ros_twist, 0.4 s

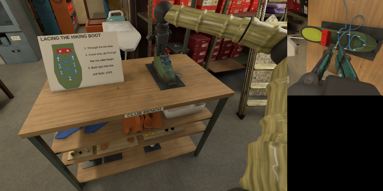R 825 -401 170, 36 -18 -92, -90 20 -39, 15. Camera 130 -31 472, 72 -28 -63, -36 -93 0

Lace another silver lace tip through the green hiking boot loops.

twist: {linear: {x: 0.029, y: 0.041, z: -0.045}, angular: {x: 0.31, y: 0.05, z: 0.08}}
gripper: {position: 0.014}
